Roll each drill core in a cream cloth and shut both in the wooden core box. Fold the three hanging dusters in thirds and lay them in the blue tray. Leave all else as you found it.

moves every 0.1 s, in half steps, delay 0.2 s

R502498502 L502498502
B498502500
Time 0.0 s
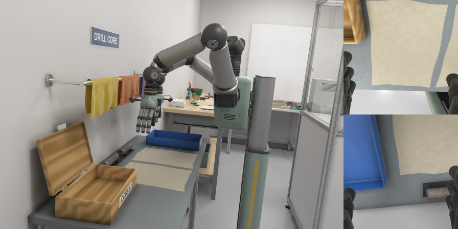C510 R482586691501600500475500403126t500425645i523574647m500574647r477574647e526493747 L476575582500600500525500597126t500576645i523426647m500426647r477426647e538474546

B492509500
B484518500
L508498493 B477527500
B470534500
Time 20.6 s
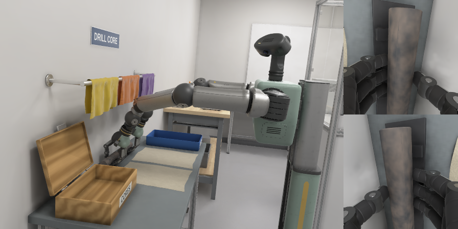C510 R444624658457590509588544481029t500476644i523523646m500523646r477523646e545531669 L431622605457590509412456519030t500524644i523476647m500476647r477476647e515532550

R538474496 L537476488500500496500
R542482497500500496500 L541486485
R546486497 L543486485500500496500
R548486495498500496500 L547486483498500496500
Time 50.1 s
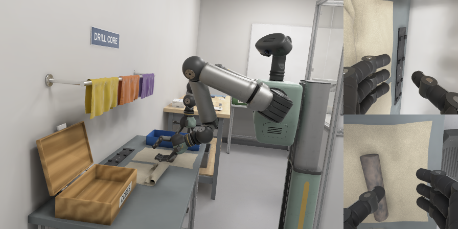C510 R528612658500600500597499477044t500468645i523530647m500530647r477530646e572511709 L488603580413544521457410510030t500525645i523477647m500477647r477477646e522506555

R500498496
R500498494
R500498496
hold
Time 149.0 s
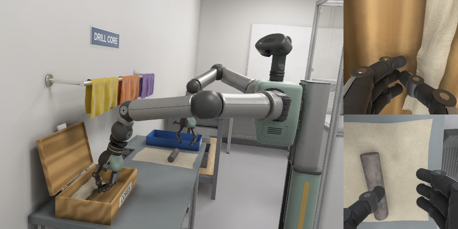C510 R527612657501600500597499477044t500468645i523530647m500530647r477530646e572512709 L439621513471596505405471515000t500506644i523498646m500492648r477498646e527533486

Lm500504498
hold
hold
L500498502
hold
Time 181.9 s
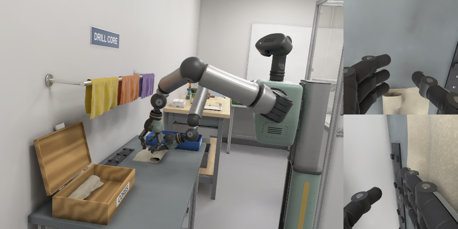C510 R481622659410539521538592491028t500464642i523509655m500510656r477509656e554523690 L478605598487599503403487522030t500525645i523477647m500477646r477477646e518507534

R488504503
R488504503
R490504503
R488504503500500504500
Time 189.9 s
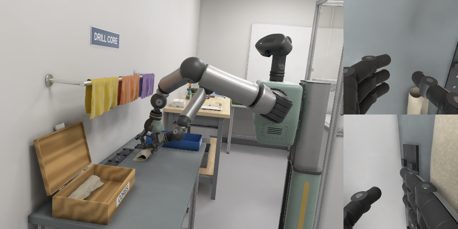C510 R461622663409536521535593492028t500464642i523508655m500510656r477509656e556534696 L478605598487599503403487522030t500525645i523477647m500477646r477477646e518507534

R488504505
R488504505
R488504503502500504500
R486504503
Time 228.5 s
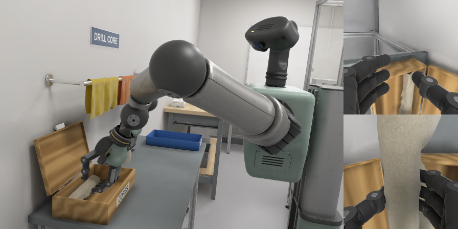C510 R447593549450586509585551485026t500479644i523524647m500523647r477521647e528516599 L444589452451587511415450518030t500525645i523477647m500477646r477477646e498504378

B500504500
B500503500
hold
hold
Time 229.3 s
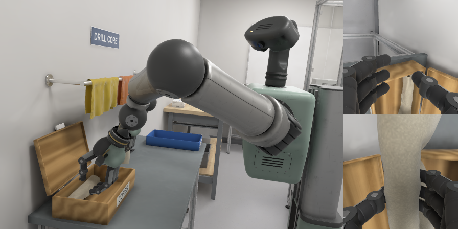C510 R446594547450586509585551485026t500479644i523524647m500523647r477521647e527516597 L443589450451587511415450518030t500525645i523477647m500477646r477477646e497504375

R495496480
R486498461500500498500
R483498451500498498500
R483498451
R483498451498500498500
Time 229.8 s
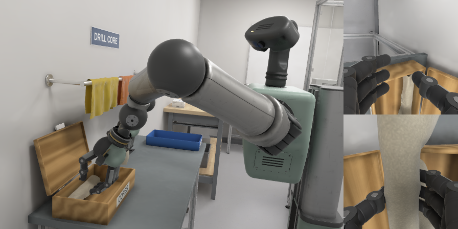C510 R444594543451586509585550485026t500479644i523524647m500523647r477521647e523516593 L443589450451587511415450518030t500525645i523477647m500477646r477477646e497504375

R483498451498500498500
R483496451
R483496449500498498500
R481498449
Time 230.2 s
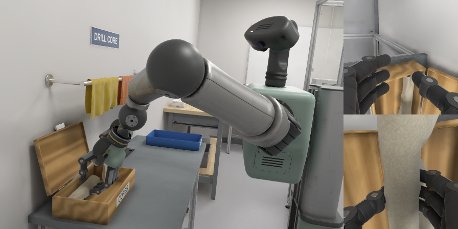C510 R439595532452587508586549486026t500479644i523524647m500523647r477521647e517516584 L443589450451587511415450518030t500525645i523477647m500477646r477477646e497504375

R481504451498498498500
R482516461498498496500
R486528473498500494500
R489542485498500492500
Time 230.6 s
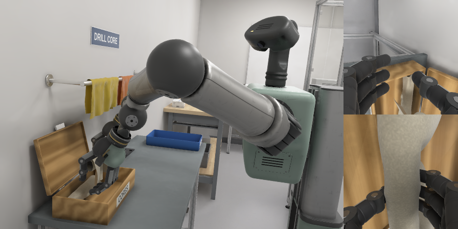C510 R435595520453588507587547487026t500479644i523524647m500523647r477521647e511517573 L443589450451587511415450518030t500525645i523477647m500477646r477477646e497504375

R490550495497500490500
R496552500497500488500
R502550500497500486500e488528475
R512544497497500484500e490524475
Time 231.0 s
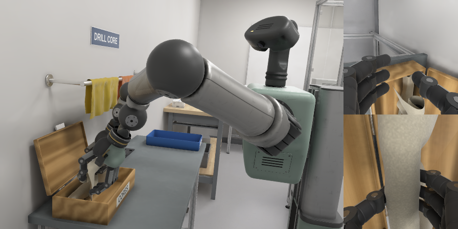C510 R431605516459591506590541486026t500479644i523524647m500523647r477521647e507522566 L443589450451587511415450518030t500525645i523477647m500477646r477477646e497504375

R518536495495500482500e491520477
R522532497495500480500
R522530499497500480500
R522528497497500480500e492512467
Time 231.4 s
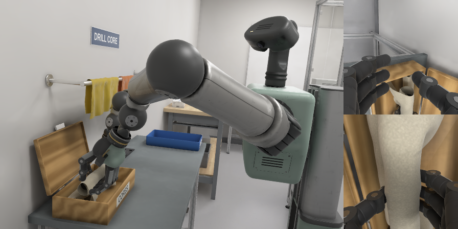C510 R433616515471596504595529485025t500479644i523524647m500523647r477521647e505527562 L443589450451587511415450518030t500525645i523477647m500477646r477477646e497504375

R520524499497500482500e492502463
R520520499497500482500
R520516499497500482500
R514508501
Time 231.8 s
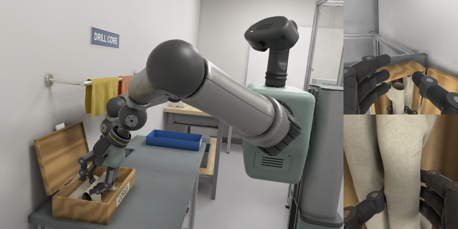C510 R437624515486599502598514485025t500479644i523524647m500522647r477521647e504530556 L443589450451587511415450518030t500525645i523477647m500477646r477477646e497504375

R506500500498500496500
hold
hold
hold
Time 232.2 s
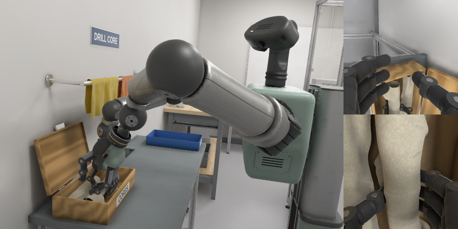C510 R439627514495600501599505485025t500479644i523523647m500522647r477521647e503532552 L443589450451587511415450518030t500525645i523477647m500477646r477477646e497504375

hold
R504496502
R504496504
hold
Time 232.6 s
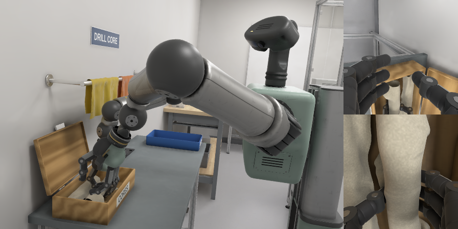C510 R440627514495600501599505485025t500480643i523523647m500522647r477521647e503532552 L443589450451587511415450518030t500525645i523477647m500477646r477477646e497504375

hold
hold
hold
R502498502
R502500502
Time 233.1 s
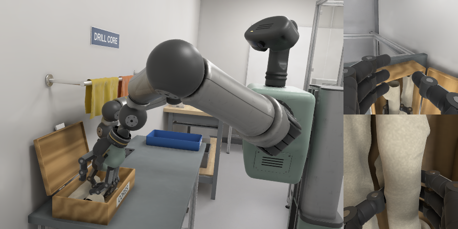C510 R440627515495600501599505485025t500480643i523523647m500522647r477521647e503532552 L443589450451587511415450518030t500525645i523477647m500477646r477477646e497504375

R504500500
R504500500
R504500500
R504500502
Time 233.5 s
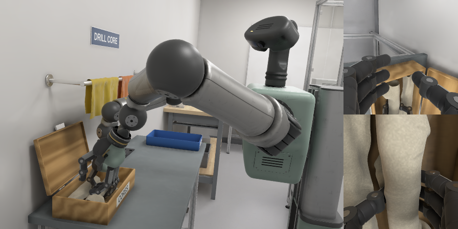C510 R439628515495600501599505485025t500480643i523523647m500522647r477521647e503532552 L443589450451587511415450518030t500525645i523477647m500477646r477477646e497504375

R504500502
R502500502
R502500500
R504500500
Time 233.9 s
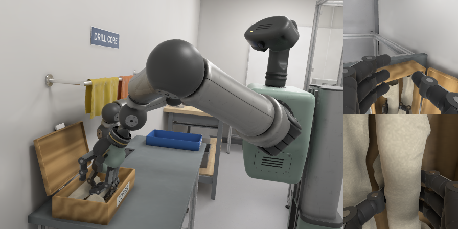C510 R440629515495600501599505485025t500480643i523523647m500522647r477521647e503533552 L443589450451587511415450518030t500525645i523477647m500477646r477477646e497504375

hold
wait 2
R504502502t500525489i500484495m500484495r500486495
Rt500510496i500494498m500495498r500496498
Rt500492501i500506500m500507500r500508500
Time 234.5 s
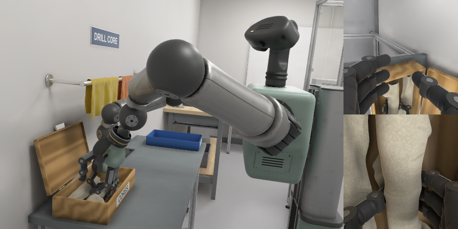C510 R439629515495600501599505485024t500480643i523522646m500522646r477520646e503533552 L443589450451587511415450518030t500525645i523477647m500477646r477477646e497504375

Rt500486501i500511500m500511500r500512500
R506500500t500486501i500512500m500512500r500514500
Rt500488501i500512501m500512501r500513501
Ri500510501m500510501r500511501
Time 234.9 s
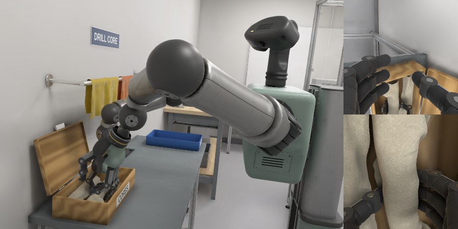C510 R439629515495600501599505485037t500471644i523526646m500526646r477526646e503533552 L443589450451587511415450518030t500525645i523477647m500477646r477477646e497504375

Rt500498500
Rt500501500
Rt500502499
Rt500502500
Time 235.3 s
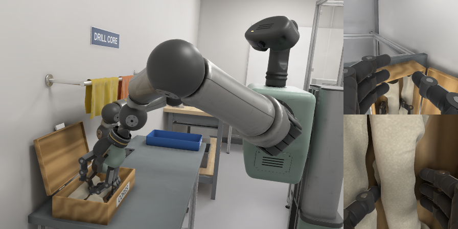C510 R439629515495600501599505485054t500463645i523535646m500535646r477535646e503533552 L443589450451587511415450518030t500525645i523477647m500477646r477477646e497504375

R508502500i500503500m500503500r500503500
Ri500502500m500502500r500502500
hold
Ri500501501m500501501r500501501
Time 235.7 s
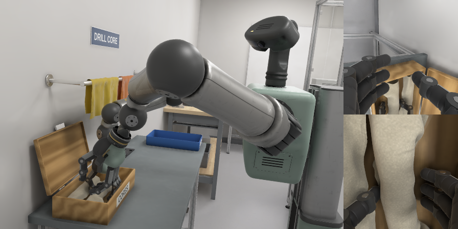C510 R440629515495600501599505485053t500465645i523536646m500536646r477536646e503533552 L443589450451587511415450518030t500525645i523477647m500477646r477477646e497504375

R506500502i500500501m500500501r500500501
hold
R506500502i500500501m500500501r500499501
Rm500499500
Ri500499500
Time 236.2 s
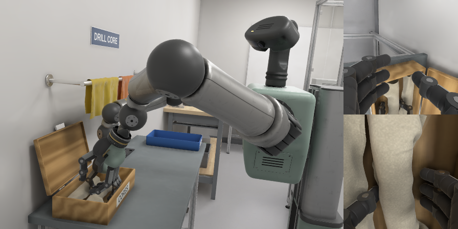C510 R440629515495600500599505485052t500465645i523535647m500535647r477535647e503533552 L443589450451587511415450518030t500525645i523477647m500477646r477477646e497504375

hold
Rm500499500r500500499
hold
R504494502
R504482502502500502500r500499500
R504470500
R504466500500500504500e502466498
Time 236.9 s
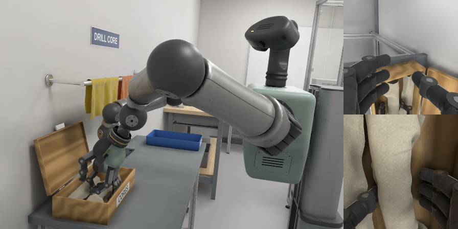C510 R440629515495600501599505485050t500465645i523533647m500533647r477534646e503533553 L443589450451587511415450518030t500525645i523477647m500477646r477477646e497504375

R504466500
R506462500500500502500
R508462500502500504500
R510464501502500508500
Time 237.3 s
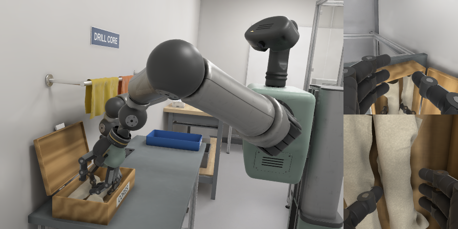C510 R440622514493600501599507485050t500465645i523533647m500533647r477533647e504527554 L443589450451587511415450518030t500525645i523477647m500477646r477477646e497504375

R510464501501500512500e509472521
R512464499501500512500e511462517
R514466499501500512500e511464515
R512470499501500512500e509474515
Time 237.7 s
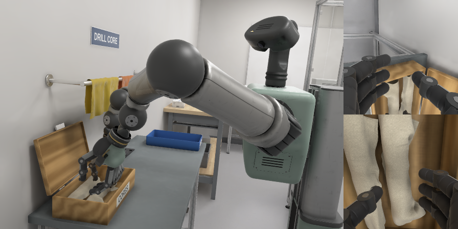C510 R442614514487599502598513485050t500465645i523533647m500533647r477533647e505521558 L443589450451587511415450518030t500525645i523477647m500477646r477477646e497504375

R510478501502500508500
R506488500
hold
hold
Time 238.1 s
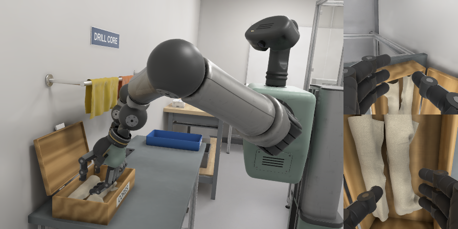C510 R443608514479598503597521485050t500465645i523533647m500533647r477533647e508514562 L443589450451586511415450518030t500525645i523477647m500477646r477477646e497504375

R502498500500500502500
hold
R504498502
hold
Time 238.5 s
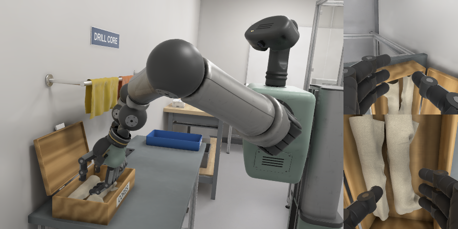C510 R443608514479598503597521485050t500465645i523533647m500533647r477533647e508514562 L443589450451587511415450518030t500525645i523477647m500477646r477477646e497504375

R509488511500500504500 L498490508500500502500t500504500i500495500m500496500r500496500
R524470526501502512500 L489474521502498508500t500507500i500492500m500493500r500492500
R536456538503504518500 L484460531501498512500t500510500i500489500m500490500r500490500
R539450545503504518500 L482456535501498512500t500512500i500489500m500489500r500489500
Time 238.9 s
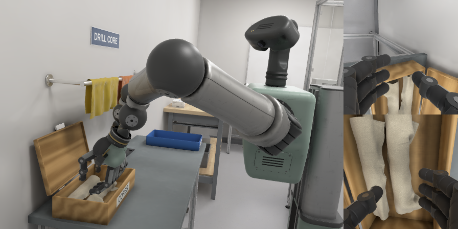C510 R444607514478597504596523485050t500465645i523533647m500533647r477533647e508513564 L443589450451586511416449518031t500525645i523477647m500476646r477476646e497503376

R539452547505504520500 L478456537503498512500t500510500i500490500m500490500r500491500
R539456551505504520500 L476454537503498514500i500494500
R539462556505502520500 L476454537503498514500t500504500
R536470566505502522500 L474454538503498514500r500498500
